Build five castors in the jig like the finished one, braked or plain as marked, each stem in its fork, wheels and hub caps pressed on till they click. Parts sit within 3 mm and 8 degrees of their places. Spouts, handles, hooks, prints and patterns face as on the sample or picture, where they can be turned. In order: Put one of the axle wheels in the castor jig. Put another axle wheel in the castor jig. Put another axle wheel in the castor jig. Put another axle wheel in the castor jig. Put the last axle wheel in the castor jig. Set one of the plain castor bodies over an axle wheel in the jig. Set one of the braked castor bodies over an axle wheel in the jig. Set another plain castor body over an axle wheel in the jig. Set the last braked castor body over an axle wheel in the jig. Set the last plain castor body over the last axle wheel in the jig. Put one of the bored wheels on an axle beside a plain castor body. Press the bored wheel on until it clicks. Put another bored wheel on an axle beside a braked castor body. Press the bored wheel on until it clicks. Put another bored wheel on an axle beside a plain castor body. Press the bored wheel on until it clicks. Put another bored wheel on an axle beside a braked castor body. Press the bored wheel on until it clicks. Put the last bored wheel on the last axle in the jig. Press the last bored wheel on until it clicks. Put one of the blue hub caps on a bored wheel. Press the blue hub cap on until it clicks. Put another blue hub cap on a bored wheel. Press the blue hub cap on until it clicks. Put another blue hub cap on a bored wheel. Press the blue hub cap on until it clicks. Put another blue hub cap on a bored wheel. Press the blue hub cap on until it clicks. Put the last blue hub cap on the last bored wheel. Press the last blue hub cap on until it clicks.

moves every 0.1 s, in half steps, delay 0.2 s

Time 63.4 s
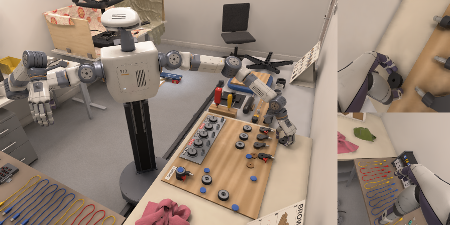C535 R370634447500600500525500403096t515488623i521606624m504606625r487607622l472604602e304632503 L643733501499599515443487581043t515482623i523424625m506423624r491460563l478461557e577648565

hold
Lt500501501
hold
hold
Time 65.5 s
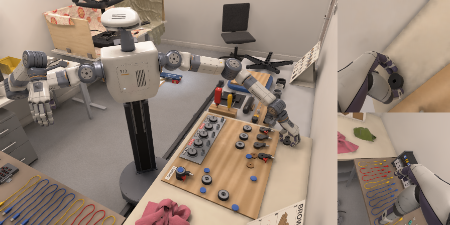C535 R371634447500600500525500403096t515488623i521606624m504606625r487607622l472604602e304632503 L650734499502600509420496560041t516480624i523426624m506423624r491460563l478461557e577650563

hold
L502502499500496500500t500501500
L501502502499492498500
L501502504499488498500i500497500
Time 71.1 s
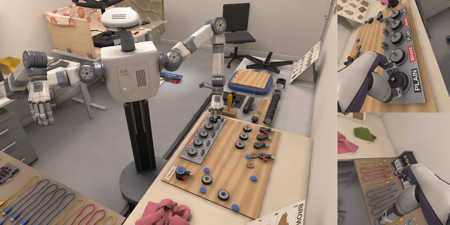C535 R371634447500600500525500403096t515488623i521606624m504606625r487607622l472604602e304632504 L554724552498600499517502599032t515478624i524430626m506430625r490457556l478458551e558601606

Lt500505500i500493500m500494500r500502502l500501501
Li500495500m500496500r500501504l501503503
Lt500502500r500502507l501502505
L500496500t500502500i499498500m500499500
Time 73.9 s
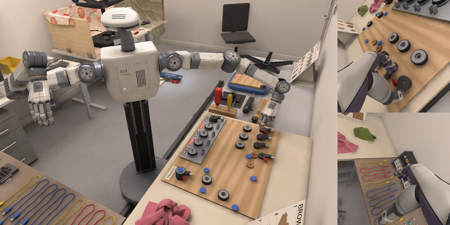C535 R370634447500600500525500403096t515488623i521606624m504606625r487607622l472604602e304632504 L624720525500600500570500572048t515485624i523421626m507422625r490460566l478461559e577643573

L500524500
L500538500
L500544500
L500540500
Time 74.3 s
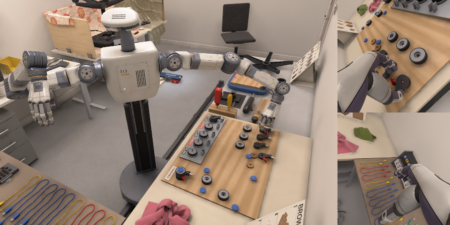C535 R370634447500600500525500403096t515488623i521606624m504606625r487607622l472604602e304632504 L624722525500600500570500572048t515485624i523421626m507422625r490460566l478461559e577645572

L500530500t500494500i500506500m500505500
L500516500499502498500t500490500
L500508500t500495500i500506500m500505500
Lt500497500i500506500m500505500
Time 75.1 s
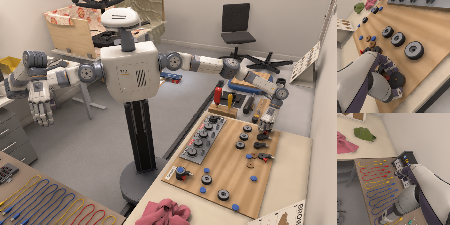C535 R370634447500600500525500403096t515488623i521606624m504606625r487607622l472604602e304632504 L624730525501600500570500571035t515479624i524428626m507429625r490460566l478461559e576652569

Lt501487498i499507499m500504499r500500497l501499497
L500496500t501487497i500508498m500506498r500500497
L500480500500498500500l501500498
L498460501r500500497l500500498
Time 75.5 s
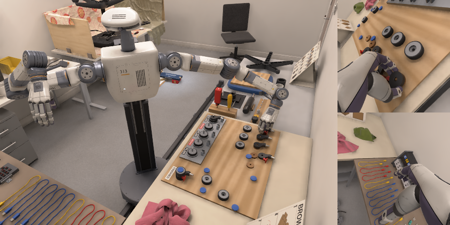C535 R371634447500600500525500403096t515488623i521606624m504606625r487607622l472604602e304632504 L624730525501600500570500571033t515476624i523428625m506429625r490460563l479460557e576652569

L486436503500496500500
L465428503498496501500i499508499m499505499r500500497l500500498
L429446506498496501500t501486497l500499498e503330514
Re500500500 L400476508501494502500t502483496i498510498m500507498r499499498l500499498e493342498
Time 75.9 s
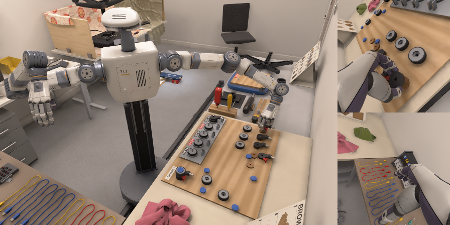C535 R371634447500600500525500403096t515488623i521606624m504606625r487607622l472604602e304632504 L623721525501600500569499573032t515477624i524429625m507429625r491460560l479460554e577644573

L382496517501492502500t502481495i498511498m500508498l500499498
L377500519501492502500
L375500520498494501500r500499499l500499499
L374498518498494501500m500508497
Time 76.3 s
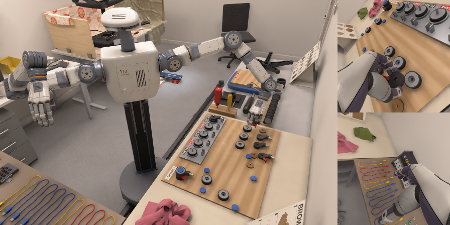C535 R370634447500600500525500403096t515488623i521606624m504606625r487607622l472604602e304632504 L604717527501600500566499575032t515476624i524429625m506429625r490459557l478459552e576614575

L373498516499494503500t502483496i499510498m500507498r500499499
L373500514501494502500t502482495r500498499
L372500513501496502500t502483496
L373500514501496502500t502487497i499508498m500505498
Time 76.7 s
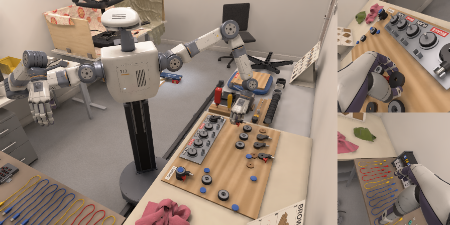C535 R370634447500600500525500403096t515488623i521606624m504606625r487607622l472604602e304632504 L580716530501600500563500578032t515476624i524429626m506430625r490458556l478458551e571600578

L382498515499496503500t502486497i499509498m500506498
L390498514499494503500t502487497i499508498m500505498
L414498509t501487497
L443500507500498500500
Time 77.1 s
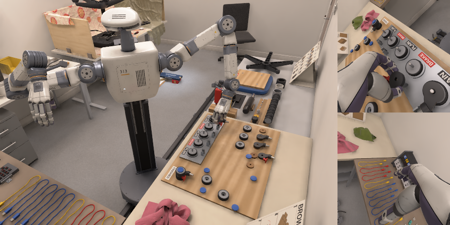C535 R370634447500600500525500403096t515488623i521606624m504606625r487607622l472604602e304632504 L556716533500600500560500580032t515476624i524428626m507429625r490457556l478458551e568594582

L473500502
L490500502
L498500501501500502500
L500500500
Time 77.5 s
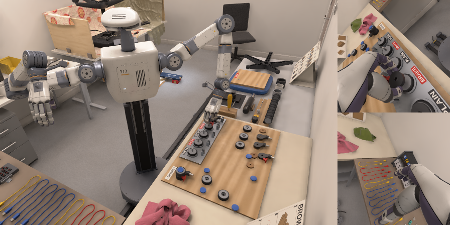C535 R370634447500600500525500403096t515488623i521606624m504606625r487607622l472604602e304632504 L545716534500600500559500581032t515476624i524428625m507429625r490457556l478458551e566595586

hold
hold
L500508500499500498500
L500516500
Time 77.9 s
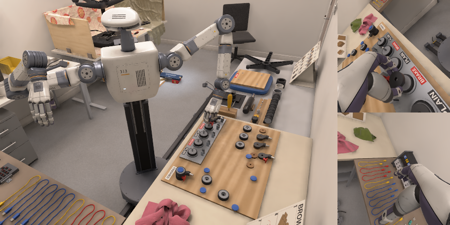C535 R371634447500600500525500403096t515488623i521606624m504606625r487607622l472604602e304632504 L545716534499600500559500581032t515476624i524428625m507429625r490457556l478458551e566594586

L500524500
L502530499
L502530499
L500526500
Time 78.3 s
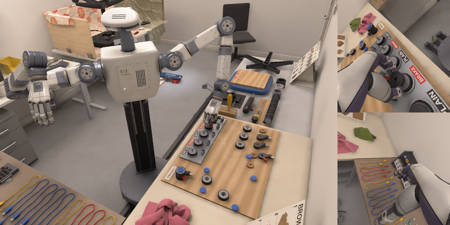C535 R370634447500600500525500403096t515488623i521606624m504606625r487607622l472604602e304632504 L545720534500600500559500581032t515476624i524428625m507429625r490457556l478458551e567597586

L498516501
L500508500t501490498i499506499m500504499
Lt500497500i500502500m500501500
L500498500t500501500i500499500m500499500
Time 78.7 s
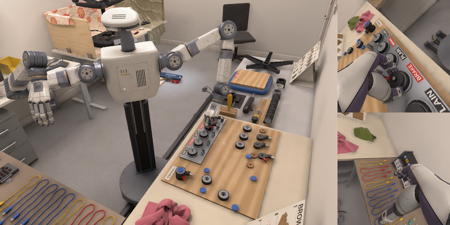C535 R371634447500600500525500403096t515488623i521606624m504606625r487607622l472604602e304632504 L545724534500600500559500581032t515476624i524428625m507429625r490457556l478458551e570602586

Lt500503500i500497500m500497500
Lt500504500i500495500m500495500
hold
Lt500503500i500498500r500501502l500501501
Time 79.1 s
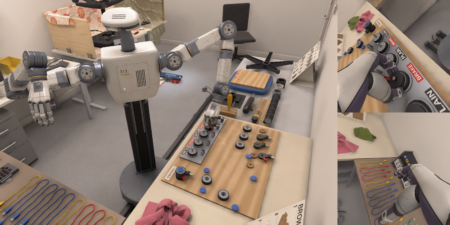C535 R371634447500600500525500403096t515488623i521606624m504606625r487607622l472604602e304632504 L545724534500600500559500581037t515479624i524426626m507427625r490457556l478458551e570602586

Lt500502500r500502506l500500503
L500492500t500503500i500499500m500498500r500501504l500501504
L502478499500496500500r500503504l501503504
L517466494500492500500r500502504l501502505
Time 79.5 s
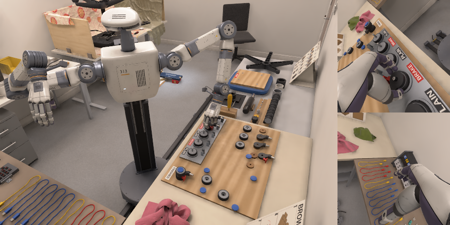C535 R371634447500600500525500403096t515488623i521606624m504606625r487607622l472604602e304632504 L545724534500600500559500581044t515482624i524423626m507424625r490459560l478459553e570602586

L545460483500490500500i500499500
L573470472500488500500
L592486465500488500500r500500502l500500501
L603500461500490500500r500499501l500500501
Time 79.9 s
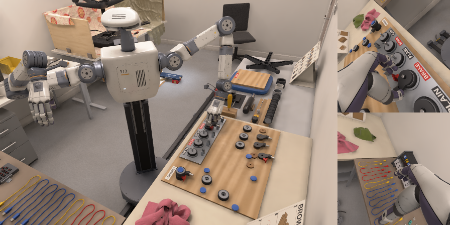C535 R370634447500600500525500403096t515488623i521606624m504606625r487607622l472604602e304632504 L551717532500600500554500584047t515484624i524422626m507422625r490461564l479461558e567597586

L607506461500490500500r500499501
L607508461500490500500r500499501
L605506460500490500500
L606506459500490500500
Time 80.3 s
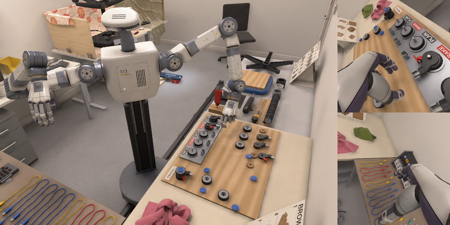C535 R371634447500600500525500403096t515488623i521606624m504606625r487607622l472604602e304632504 L570717525500600500548500588047t515484624i524422626m507422625r490460565l478461559e569597580

L605506460500490500500
L605506462499490498500
L605506460499490498500
L601506461499490498500
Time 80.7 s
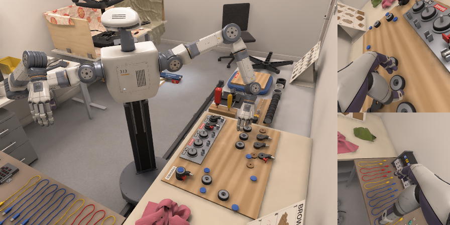C535 R370634447500600500525500403096t515488623i521606624m504606625r487607622l472604602e304632504 L591718517499600500542500591047t515484624i524422626m507422625r490460566l478461560e573604574

L592506465500490500500
L573504472500492500500
L550502481500494500500
L528500489
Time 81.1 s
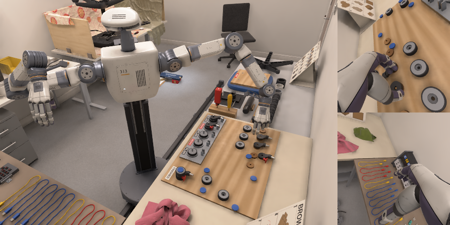C535 R371634447500600500525500403096t515488623i521606624m504606625r487607622l472604602e304632504 L610719510499600500536500593047t515484624i524422626m507422625r490460566l478461560e577615571

hold
L502500499499500498500
hold
hold
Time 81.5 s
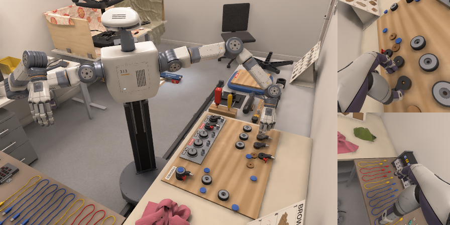C535 R371634447500600500525500403096t515488623i521606624m504606625r487607622l472604602e304632504 L615720508499600500535500594047t515484624i524422626m507422625r490460566l478461560e578622571

L499512498
L500524500e500538517
L500540500500502500500e499564526
L502544499e496578529
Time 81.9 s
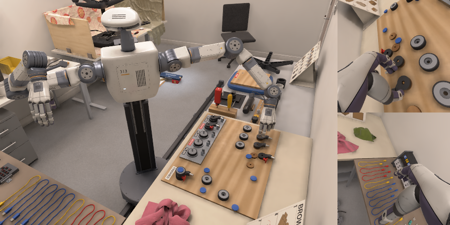C535 R370634447500600500525500403096t515488623i521606624m504606625r487607622l472604602e304632504 L615721508500600500535500594047t515484624i524422626m507422625r490460566l478461560e578623571

L503540501e491572527
L502528499t500495500i500506500m500505500e492556518
L500518500e494536511
L499510498t500495500i500506500m500505500
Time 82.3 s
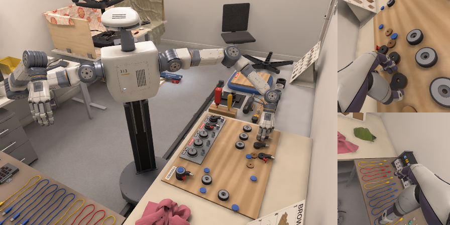C535 R371633447500600500525500403096t515488623i521606624m504606625r487607622l472604602e304632503 L615728508500600500535500594047t515484624i524422626m507422625r490460566l478461560e577636576

L500502500t500496500i500506500m500505500
Lt500496500m500505500
Lt500498500i500502500m500501500
Lt501491498i499504499m500502499r500500498l500500499
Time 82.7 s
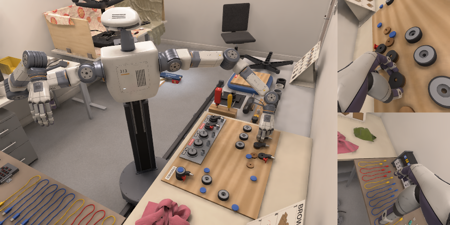C535 R370634447500600500525500403096t515488623i521606624m504606625r487607622l472604602e305633503 L615730508500600500535500594035t515479625i524429626m507429625r490460566l478461560e576641578

Lt501485497i499507498m499505498r500500497l501500497
L500492500t501483496i499509498m499507498
L500476500t501482495i499511497m500509497r500500497l501499497
L495458498t502482496r500500497
L489444498l500500498
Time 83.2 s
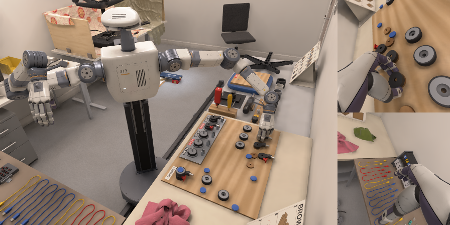C535 R371634447500600500525500403096t515488623i521606624m504606625r487607622l472604602e305633503 L615729508500600500535500594032t515477624i524430626m506430625r490460563l479461557e577640577

L481438501500498500500r500500497l500500498
L453450505t502486497i498508498m499506498l500500498
L418470510r500499497l500499498
L392488515500498500500l500499498
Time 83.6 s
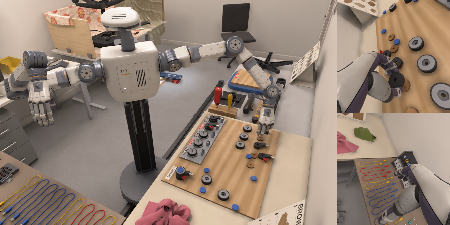C535 R370634447500600500525500403096t515488623i521606624m504606625r487607622l472604602e305633503 L613719508500600500535500594032t515477624i524430625m507430625r490460560l479460554e578620570

L388496515500496500500t502484496i499510498m500507498r499499498l500499498
L385500514t502481496i499511498m500508498
L385500512501498502500t502479495m500509498r499499499l500499499
L385500512i498512497
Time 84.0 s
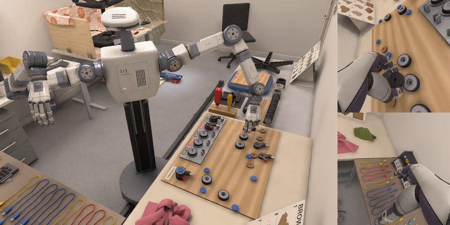C535 R370634447500600500525500403096t515488623i521606624m504606625r487607622l472604602e305632503 L593716511501600500533500594032t515477624i524430625m506430625r490459557l478459552e574605572

L385500512501498502500t502481495r500498499
L385500512t501482495i499511497m500508497
L387498511t501483496
L385498512501498502500t501486497i499509498m500506498
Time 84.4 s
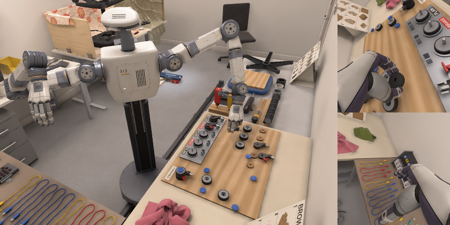C535 R371634447500600500525500403096t515488623i521606624m504606625r487607622l472604602e305632503 L570717513500600500532500595032t515477624i524430626m506430625r490457556l478458551e572600577

L387500511t501484496
L395500510t501486497i498508498
L407500510t502484496i498509498
L432498507500498500500t502485497
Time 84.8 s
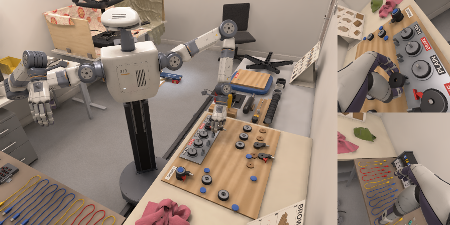C535 R370634447500600500525500403096t515488623i521606624m504606625r487607622l472604602e305633503 L548716515500600501531500595032t515478624i524430625m506431625r490457556l478458551e570602584

L455500505t501487497i499507498m501505498
L479500502i499508498
hold
Lt501485497
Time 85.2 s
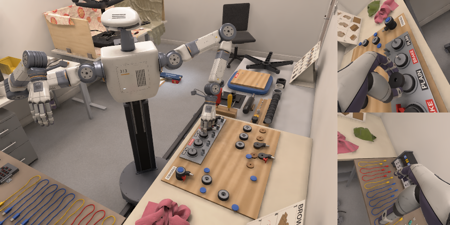C535 R370634447500600500525500403096t515488623i521606624m504606625r487607622l472604602e305633503 L536716516500600500530500595032t515478624i524430625m506430625r490457556l478458551e571608589

L500500500
hold
L498502501497500499500m500506498
L499510503497498497500
L497518503499498496500
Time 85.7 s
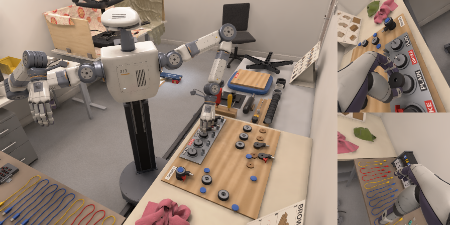C535 R371634447500600500525500403096t515488623i521606624m504606625r487607622l472604602e305633503 L535716516500600500530500595032t515478624i524430625m507430625r490457556l478458551e571608589

L499528503
L500532500
L499530498
L500522500
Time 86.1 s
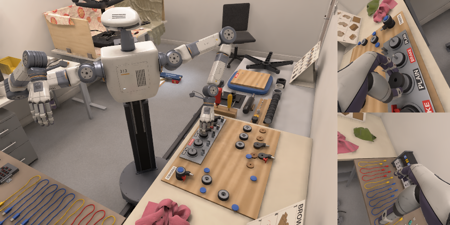C535 R370634447500600500525500403096t515488623i521606624m504606625r487607622l472604602e305633503 L535720517502600499529500596032t515478624i524430625m507430625r490457556l478458551e571613590

L500512500
L500506500t501492498i499505499m500503499
L500500500t500499500i500501500m500501500
Lt500502500i500498500m500498500
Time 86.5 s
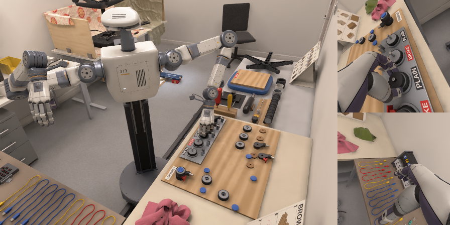C535 R371634447500600500525500403096t515488623i521606624m504606625r487607622l472604602e305633503 L535724517502600500529500596032t515478624i524430625m507430625r490457556l478458551e573617589

Lt500503500i500496500m500496500
Lt500505500i500494500m500494500r500501502l500501501
Li500495500m500495500r500503503l501502503
Lt500502500r500503505l501502506
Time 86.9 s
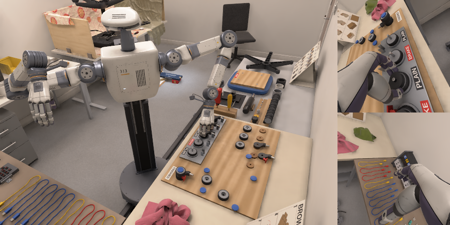C535 R371634447500600500525500403096t515488623i521606624m504606625r487607622l472604602e305633503 L535724517502600500529500596039t515481624i524427625m507427625r490457556l478458551e573617589

Lr500501506l500500504
Ll500501503e500498496
Lr500500502l500500502e502494489
Lr500500502e504488483
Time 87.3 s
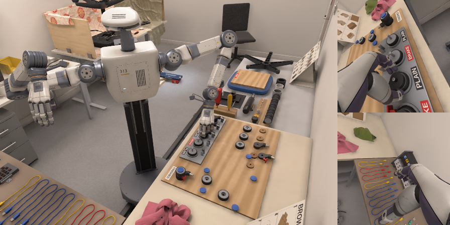C535 R371634447500600500525500403096t515488623i521606624m504606625r487607622l472604602e305633503 L535724517502600500529500596045t514484624i524423625m507423625r490460562l478460556e573617589

Lr500500502l501500502e505486479
Lr500500502e504488477
Le505486479
Lr500500501e504486477
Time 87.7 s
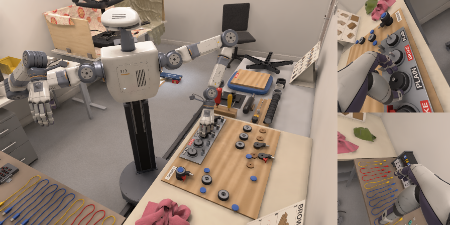C535 R370634447500600500525500403096t515488623i521606624m504606625r487607622l472604602e304632503 L535724517502600500529500596046t514484624i524423625m507423625r490460565l479460559e573615586

Le504486477
Le504486477
L500496500t501501500i500499500m500498500e502484478
L502482499499502498500e497472486
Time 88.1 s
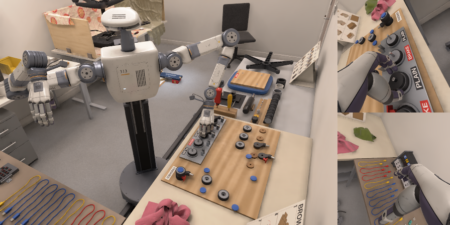C535 R371634447500600500525500403096t515488623i521606624m504606625r487607622l472604602e304632503 L535724517502600500529500596046t514484624i524423625m507423625r490460566l479461559e574613582

L507466495497506499500i500499500e490458495
L533460479497512499500e485456501
L563468463499518496500
L591484446499518496500
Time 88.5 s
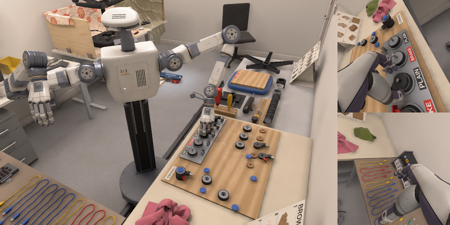C535 R371634447500600500525500403096t515488623i521606624m504606625r487607622l472604602e305633503 L536720516502600499532501595048t515485624i524422625m507421625r490460566l479461559e574607579

L601498440499518498500
L604506437497516499500
L606506436497518497500
L602506437497516497500
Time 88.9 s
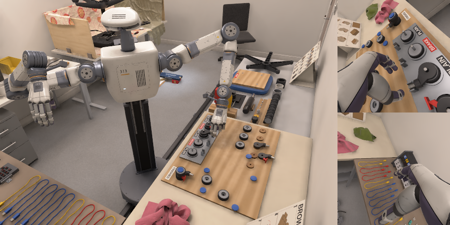C535 R370634447500600500525500403096t515488623i521606624m504606625r487607622l472604602e304632503 L553717506504600498543501590048t515485624i524422625m507421625r490460566l479461559e573604578

L602506435499516496500
L602508435499516496500e517594494
L604508435499518496500
L607506438497518497500
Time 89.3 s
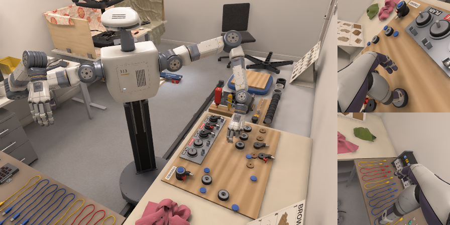C535 R370634447500600500525500403096t515488623i521606624m504606625r487607622l472604602e304632503 L574718493505600495553501585048t515485624i524422625m507421625r490460566l479461559e576614575

L607506444499514496500
L600508447499514496500
L586508446500514496500
L561504457500512496500
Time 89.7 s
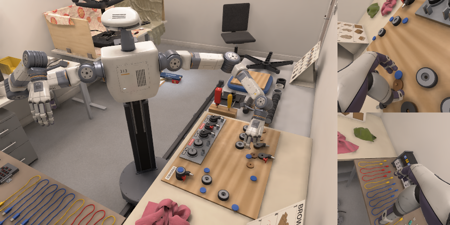C535 R371633447500600500525500403096t515488623i521606624m504606625r487607622l472604602e305633503 L594719482506600493562502578048t515485624i524422625m507421625r490460566l479461559e577644573

L538500470
L519498488
L507498497499502498500
hold
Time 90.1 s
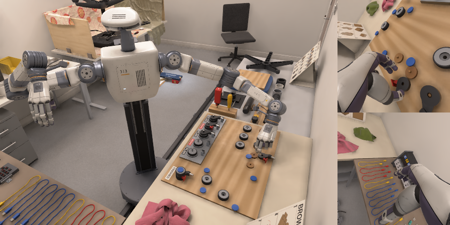C535 R371634446500600500525500403096t515488623i521606624m504606625r487607622l472604602e305633503 L605721474507600493567501574048t515485624i524422625m507421625r490460566l479461559e574659559

hold
hold
L500512496502500499500
L500526494504502499500
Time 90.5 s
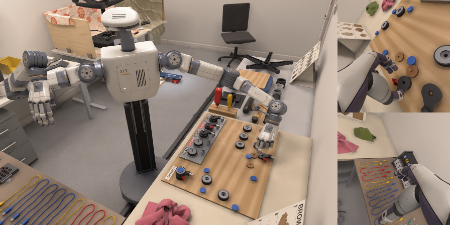C535 R371634447500600500525500403096t515488623i521606624m504606625r487607622l472604602e305633503 L606720474507599492567501574048t515485624i524422625m507421625r490460566l479461559e574660557

L502540493
L502546495
L503542497
L501532497t500495500i500505500m500506500
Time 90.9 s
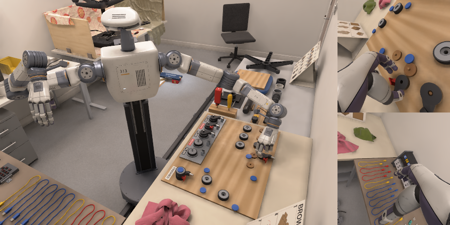C535 R370634447500600500525500403096t515488623i521606624m504606625r487607622l472604602e305633503 L606726473508600494568499573048t515485624i524422625m507421625r490460566l479461559e573662554

L502518499m500510500
Lt500495500i500505500m500505500
L502502499t500496500i500505500m500505500
Lt500496500i500505500
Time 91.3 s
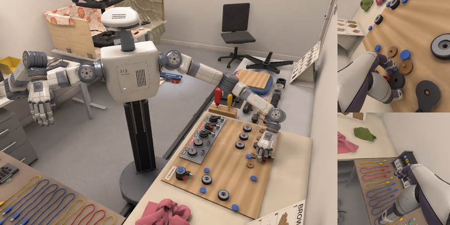C535 R371634447500600500525500403096t515488623i521606624m504606625r487607622l472604602e305633503 L606731473508600494568499573038t515481624i524426625m507428625r490460566l479461559e572665551

Lt499500500m499500500
Lt500493499i499503499m499503499r500500499
Lt501485497i499506498m500506498r500500497l500500498
L501494502t502479495i499509498m500509497
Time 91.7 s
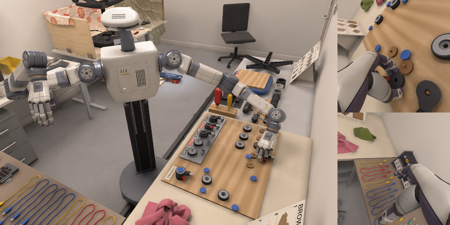C535 R370634447500600500525500403096t515488623i521606624m504606625r487607622l472604602e305633503 L606731472508600494568499573036t515480625i524429626m506429625r490460566l479461559e572665551

L499476503t502481495m500509497r500500497l501500497
L493450503501498502500t501481495i499511498m500511497r500500497
L485426506501496502500l501499498
L465426514501494502500r500500497l500500498
